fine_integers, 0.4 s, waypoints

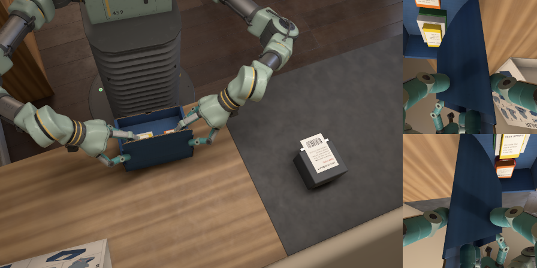R 575 -97 1036, 9 71 -70, -81 47 36, 45, tips 0 -30 147, 26 17 147, -27 13 147. L 575 60 1036, 10 -71 -70, 81 46 -36, 45, tips 0 30 147, 26 -17 147, -27 -12 146. Base. Camera 980 -70 2024, -36 16 -92, 26 96 6
57519,-9745,103644,-11213,22997,8939,4491,0,-3004,14676,2632,1706,14698,-2711,1277,14663,57544,6024,103633,11216,22960,-8946,4488,0,3009,14667,2627,-1718,14721,-2740,-1184,14646,0,0,0

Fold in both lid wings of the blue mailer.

57665,-7861,103903,-11406,21973,10257,4415,0,-2991,14676,2328,1848,14601,-2671,1410,14659,57731,4194,103997,11369,21931,-10310,4462,0,3023,14674,2381,-1812,14703,-2704,-1471,14643,7,0,0
